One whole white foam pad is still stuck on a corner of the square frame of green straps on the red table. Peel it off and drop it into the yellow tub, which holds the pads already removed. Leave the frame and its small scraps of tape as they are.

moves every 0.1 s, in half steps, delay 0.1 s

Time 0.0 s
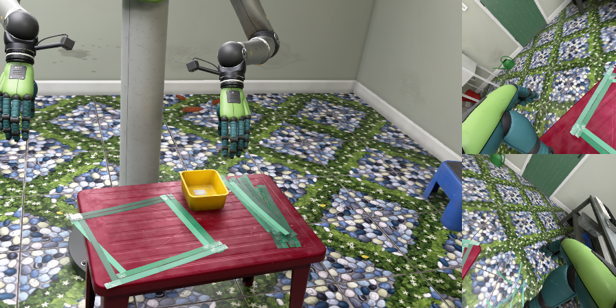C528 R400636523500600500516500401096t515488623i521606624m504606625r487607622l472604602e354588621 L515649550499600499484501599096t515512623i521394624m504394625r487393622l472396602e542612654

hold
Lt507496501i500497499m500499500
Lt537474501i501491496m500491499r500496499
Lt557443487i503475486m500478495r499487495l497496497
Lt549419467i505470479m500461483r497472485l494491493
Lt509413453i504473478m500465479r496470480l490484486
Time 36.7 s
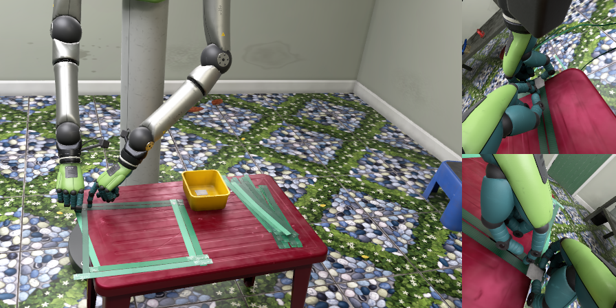C528 R414728574502600499528499404011t517527607i518563607m507544571r490540563l479539557e388619652 L438723580509599506586490549000t533422594i529390621m505459564r490462559l478463555e505622632

Rm500500497r500501498l500500498
Rl500501499
Rm500500501e496496493
Rr500500501l500500501
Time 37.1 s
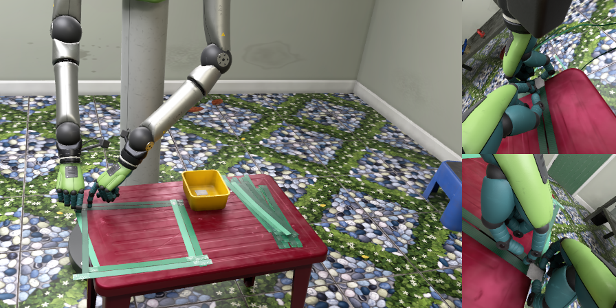C528 R414728574502600499528499404011t517527607i518563607m507544568r490541561l479540555e388619652 L438723580509599505586490549000t533422594i528390621m505459564r490462559l478463555e505622632

R499504502 Li500502501
R499502502m500500501
R499500502
R498498501e491502504
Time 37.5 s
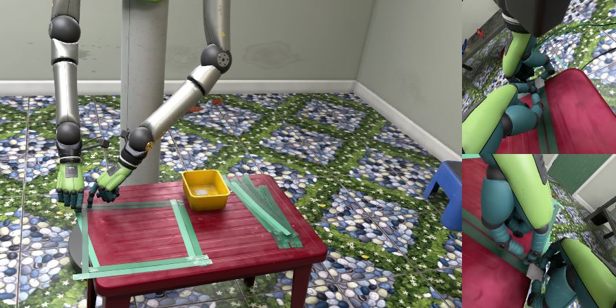C528 R414728574502600500528499404011t517527607i518563607m507544570r490540562l479540556e387619652 L438724580509599506586490549000t533422594i529390621m505459564r490462559l478463555e505622632

R498494499e486502505
R501492498e488502507
R500492500i501494498
R500492500t500503497i501494497
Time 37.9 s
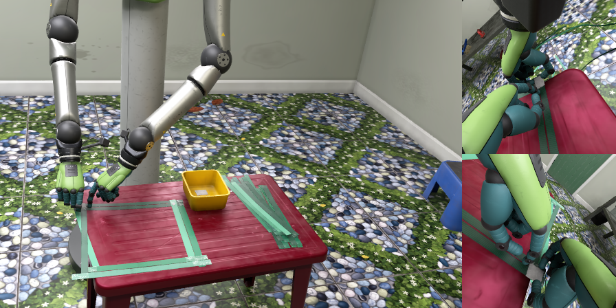C528 R414727574502600500528499404011t517527607i518563608m507544570r490540562l479540556e385620653 L438723580508599505586490549000t533422594i529391621m505459564r490462559l478463555e505622632

Ri501493496 Li500501501
Rt500504497i502492496m500500499
hold
Rt500506496i502491495r500501499l500500499 Li500499500
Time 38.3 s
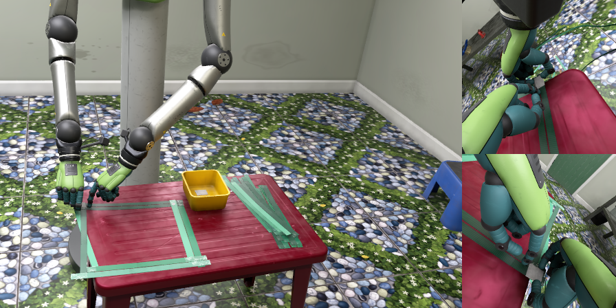C528 R413727574502600500528499404011t517527608i518563608m507544570r490540562l479540556e384620654 L438723580508600505586490549000t533422594i529391622m505459564r490462559l478463555e505622632

R502498499
R502496499
R502494499t500507495i502489494m500500499 L500504500i499501500
R502492501 Li500499499
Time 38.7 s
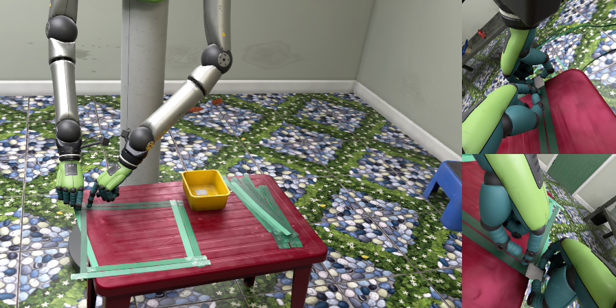C528 R413726574502600500528499404011t517527608i518563608m507544569r490541561l478540555e384620654 L438723580508600505586491549000t533422594i529390622m505459564r490462559l478463555e506622632

Rt500509495i502488494m500500499r499500499l500501499 Li500500499
R502494499t502511495i501491497m500500499 Li500500499
R501494496t502511496m500500499r500500499 Li501502500
R498496499t501509498i500495500m500500499r500500499l501500499
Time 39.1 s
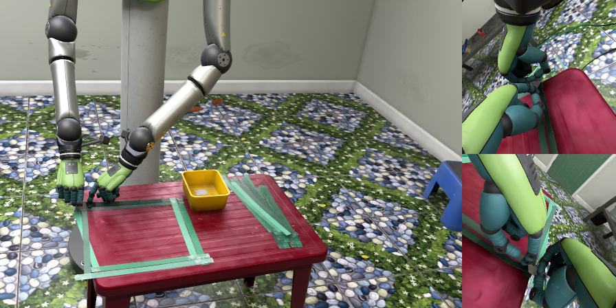C528 R414725574502600500528499404000t518536603i520550603m507544568r490541560l478541555e383620656 L438724580508599505586490550000t533422594i527390621m505459564r490462559l478463555e505622632

Rt501508498i501494499 Li502502501
Rt501509496i501492497m500500499
R500500500t502511494i502491495r500501499 L500500500500500500500i503502501
Rt502513493i502489494l500500499
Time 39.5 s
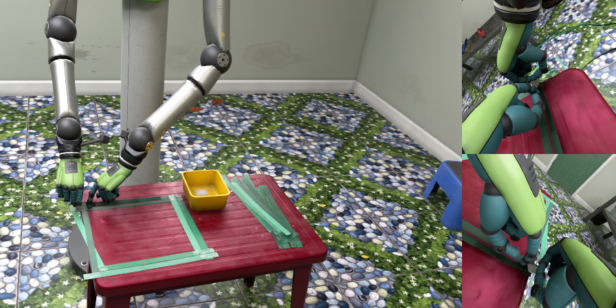C528 R414725574502600500528499404000t518538605i520549605m507544567r490541559l479540554e382621657 L438724580509599505586490550000t533422594i527390621m505459564r490462559l478463555e505622632

Rt502514493i502488493m500501499
Ri502489493r500500499
Rt502511495i502491495 Li502500500
Rt501508496i501493496m500500501r500500501l500500501
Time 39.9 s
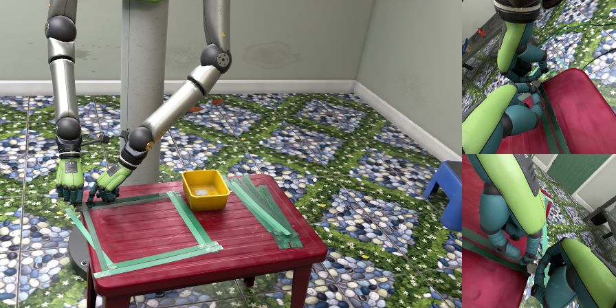C528 R414725574502600500528499404000t518538605i520548606m507545566r490542558l478540553e382621657 L438724580508599505586490550000t533422594i528391622m505459564r490462559l478463555e505622632

Rt501505498i501496498m500499502
Ri501497498m500499503r500499502l501500502 L498496499
Rt501505498i500497498m500499503r500499502l501499502 L499490498
Rr500499502l501499502 L499484496i502499500
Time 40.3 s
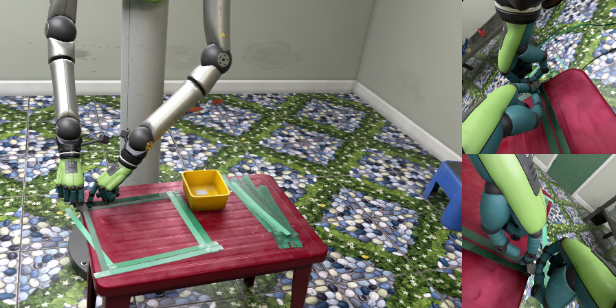C528 R414725574502600500528499404000t517538606i521548607m507544568r490541560l479540554e382621657 L438723580509599505586490550000t533422594i529391622m505459564r490462559l478463555e505622632

Ri500498498m500500502r500500502 L503482497i501499500
Rt501505498l500500501 L506478500i499499500
Rt501506498i500497498m499500500 L508474502
Rt501506497i500496497m500500499r500500499 L506480502
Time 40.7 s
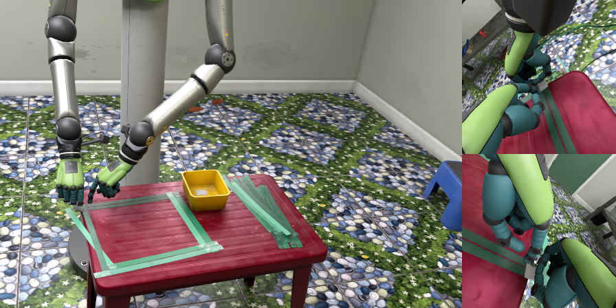C528 R414725574502600500528499404000t518539606i521549607m507543570r490541562l479539556e382621657 L439718580509599505586490550000t533422594i530390622m505459564r490462559l478463555e508622633

Rt501507497i500495497l500500499 Li499500500
Rt501506497m500501498r500500498l500501498
Rt500501499i500499499m500500497r500500497l501501498
Ri500500499r500500498
